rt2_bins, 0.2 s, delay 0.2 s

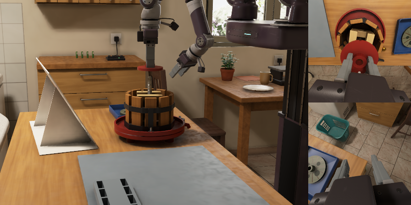R 248 -457 163, 40 -56 -73, -82 -58 0, 54. L 469 -40 271, 0 0 -100, -18 -98 0, 34. Base. Camera 782 1371 465, -22 -95 -23, -97 23 1

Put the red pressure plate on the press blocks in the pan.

0 128 128 128 128 128 128 107 129 128 114 128 128 128 254 128 128 128
